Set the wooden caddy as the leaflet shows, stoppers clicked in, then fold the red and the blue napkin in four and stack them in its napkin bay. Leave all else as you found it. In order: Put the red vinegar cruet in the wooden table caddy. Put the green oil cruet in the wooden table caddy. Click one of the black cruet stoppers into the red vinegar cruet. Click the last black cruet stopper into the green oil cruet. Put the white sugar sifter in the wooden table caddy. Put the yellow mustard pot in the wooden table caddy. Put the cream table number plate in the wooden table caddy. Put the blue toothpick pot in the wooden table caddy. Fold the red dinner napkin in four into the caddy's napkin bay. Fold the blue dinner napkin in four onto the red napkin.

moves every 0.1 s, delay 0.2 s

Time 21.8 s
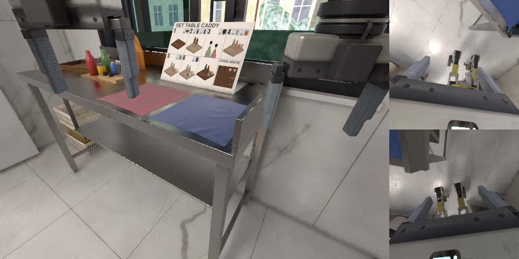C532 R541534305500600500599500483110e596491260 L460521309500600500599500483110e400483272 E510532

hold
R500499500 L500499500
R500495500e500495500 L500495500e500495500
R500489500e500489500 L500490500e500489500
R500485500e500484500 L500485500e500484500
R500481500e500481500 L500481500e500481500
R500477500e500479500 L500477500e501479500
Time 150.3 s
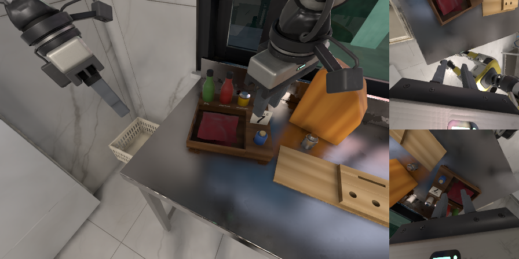C549 R534555312506599516418514444031e597490278 L461555310542590490553467422034e382527277 E500549

hold
hold
hold
hold
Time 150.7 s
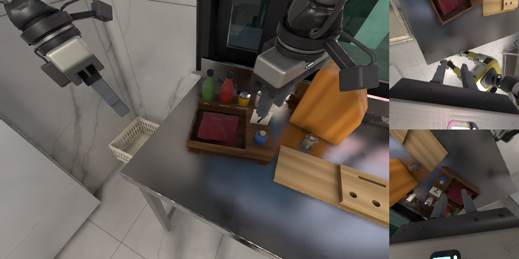C549 R534555312506599516418514444034e597490278 L461555310542590490553467422034e382527277 E500549

hold
B497500504
B493500510
B489500518
B485500525
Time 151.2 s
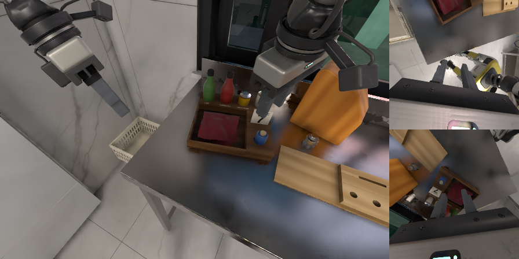C549 R534555312506599515418514444034e597490277 L461555310542590489553466422034e382527276 E500549

R499500500 L499500499 B481499533
B476499540
R499499500500499500500 B472499546
B469499552
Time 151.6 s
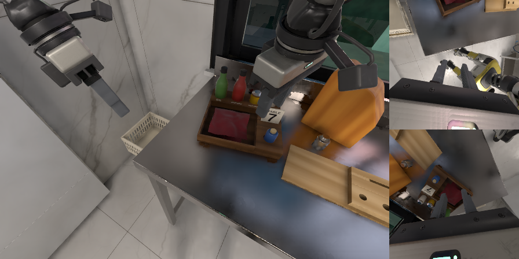C549 R534555312506599515418514444034e597490277 L461555310542590489553466422034e382527276 E500549

B466498558
L499500500 B462498564
B459497568
B457497572
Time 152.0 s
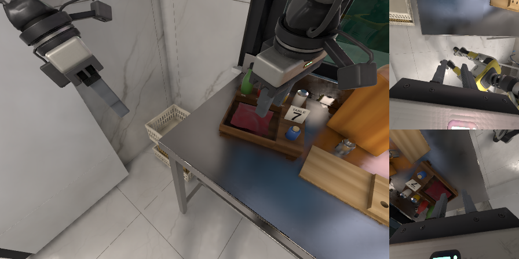C549 R533555312506599515419514444034e597490278 L461555310542590490553466422034e382527276 E500549

B455497576
B454497579
B452496581
B451496582
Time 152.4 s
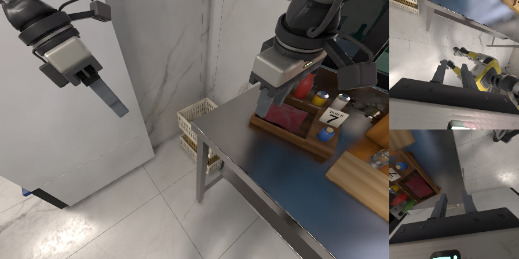C549 R534555312506599515419514444034e597490278 L461555310542590490553466422034e382527276 E500549

B450496583
R500500500 B451496584
B451496584
B451496583
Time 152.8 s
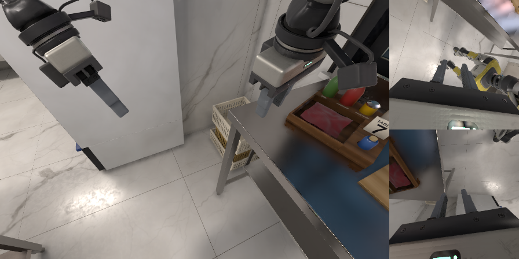C549 R534555312506599515419514444034e597490278 L461555310542590490553466422034e382527276 E500549

B452497580
B454497578
B456497575
B458497571
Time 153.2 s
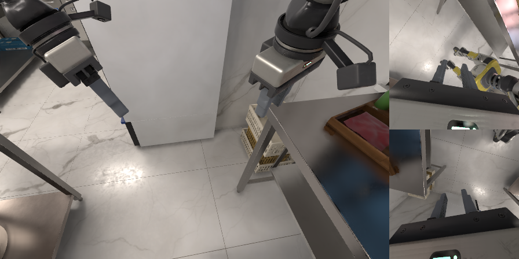C549 R533555313506599515419514444034e597490278 L461555310542590490553466422034e382527276 E500549

B460497567
B463498562
B466498557
B470499551
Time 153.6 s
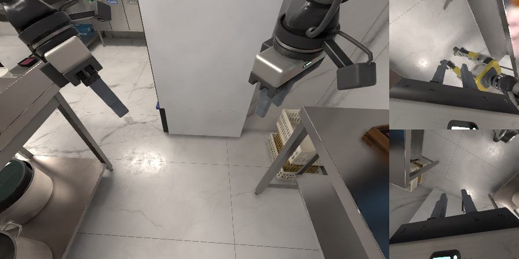C549 R533555313506599515419514444034e597490278 L461555310542590490553467422034e382527276 E500549

R501501500 B474499545
L501500501 B477499538
B481499531
R501500500 L501500500 B486500524
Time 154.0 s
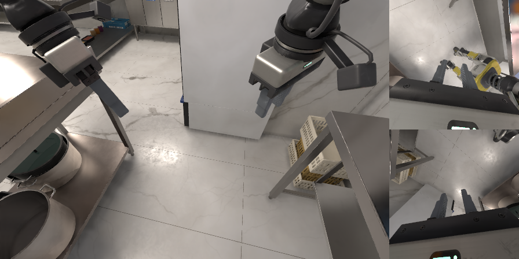C549 R534555312506599515419514444034e597490278 L461555310542590490553466422034e382527276 E500549

B491500517
R501500501 L501501501 B495500509
L501500501 B496500501
B491500491
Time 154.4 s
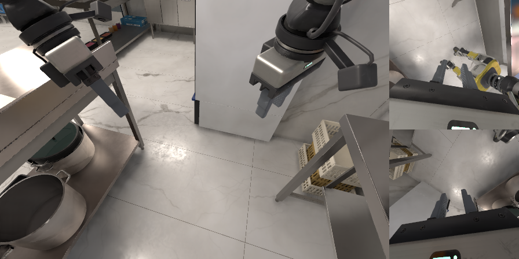C549 R534555312506599516419514444034e597491278 L461555310542590490553467422034e382527277 E500549

B482500480
B471501469
R501499497500501500500 L501499498 B461502459
B453502450
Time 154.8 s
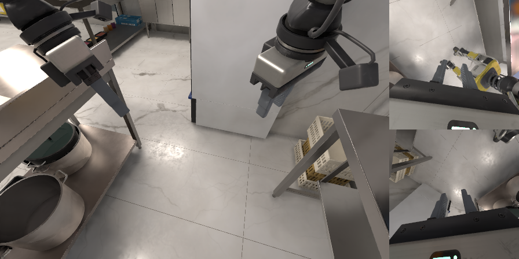C549 R534555312506599515419514444034e597490277 L461555310542590489553466422034e382527276 E500549

L501500499 B446503443
B440503437
B436504432
B434504429
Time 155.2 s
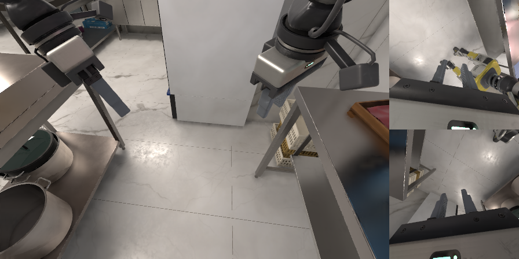C549 R534555312506599515418514444034e597490277 L462555310542590489553466422034e382527277 E500549

R500500500 B432505428
B433505428
B435504431
B439504435
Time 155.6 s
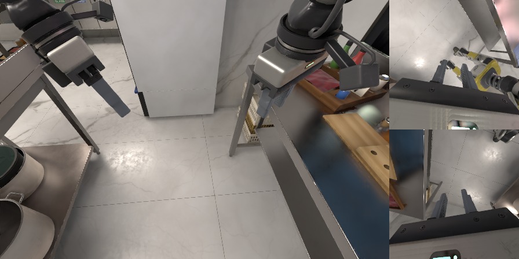C549 R534555312506599515418514444034e597491278 L462555310542590489553466422034e382527277 E500549

B444503440
B451503447
B459502456
B468501465
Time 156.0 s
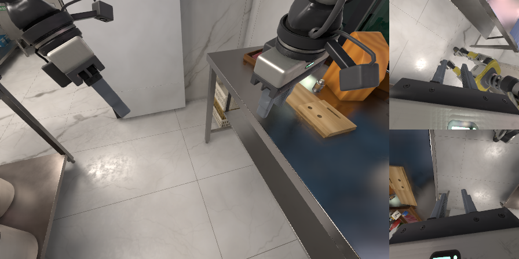C549 R534555312506599515418514444034e597491278 L462555310542590490553467422034e382527277 E500549

B478500476
L499500501 B488500487
R498500502 B497500494
B501500494
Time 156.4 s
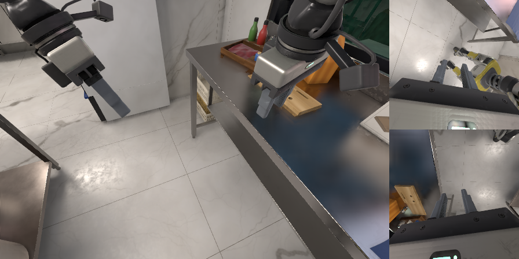C549 R534555312506599515418514444034e597491278 L462555310542590490553467422034e382527277 E500549

B503500487
L500500500 B504500478
R502500499 L501500500 B505500470
R501501500 B506500462
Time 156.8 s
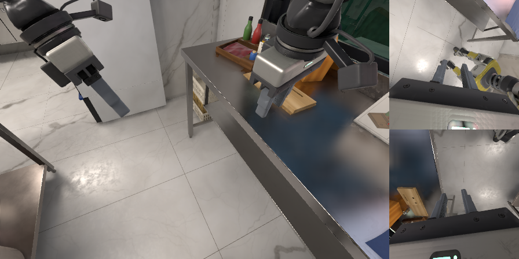C549 R534555312506599515418514444034e597490278 L461555310542590490553467422034e382527277 E500549

B507499455
B508499449
R501500500 B509499443
B510500437
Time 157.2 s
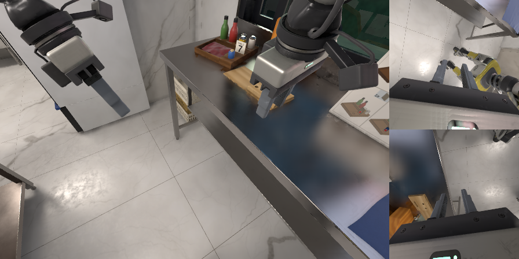C549 R534555312506599515418514444034e597491278 L462555310542590490553466422034e382527277 E500549

B512500432
L501500500 B513499428
B513499425
R501500500 B513499422
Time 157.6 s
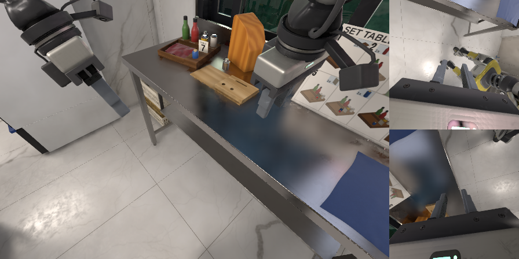C549 R534555312506599515418514444034e597491278 L462555310542590489553466422034e382527277 E500549

B513499419
B514499417
B514499417
B514499417
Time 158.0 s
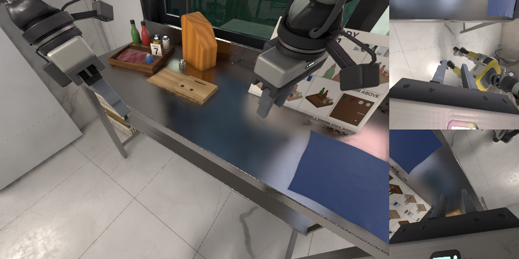C549 R534555312506599515418514444034e597491278 L462555310542590489553466422034e382527277 E500549

L500500500 B514499418
B514499419
B513499422
B513499425
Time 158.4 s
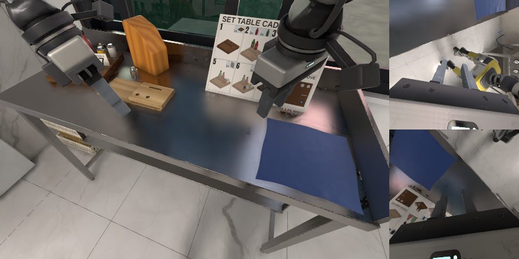C549 R534555312506599515418514444034e597491278 L462555310542590489553466422034e382527277 E500549

B512499428
B511499433
B510499438
B510500444
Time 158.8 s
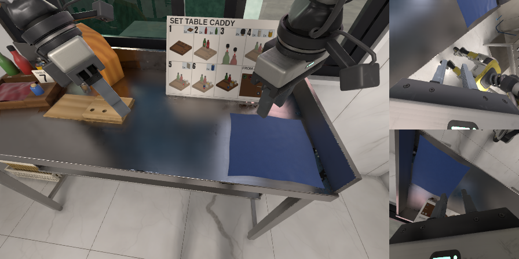C549 R534555312506599515418514444034e597491277 L462555310542590489553466422034e382527277 E500549

B509500450
L499500500 B508500456
B506500463
B505500471
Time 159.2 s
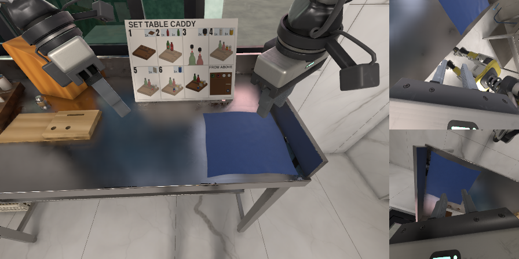C549 R534555312506599515418514444034e597491277 L462555310542590489553466422034e382527277 E500549

R499500500 B503500479
L499500500 B502500487
R499500500 B501500494
L499500499
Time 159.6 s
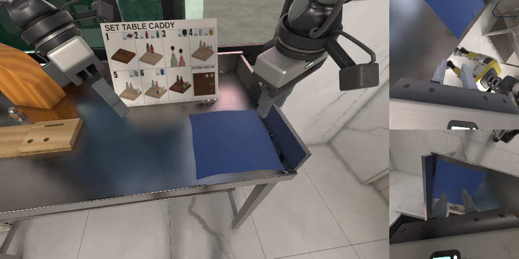C549 R534555312506599515418514444034e597491278 L462555310542590490553466422034e382527277 E500549

hold
hold
hold
R503506508499493500500 L510509506502503501500
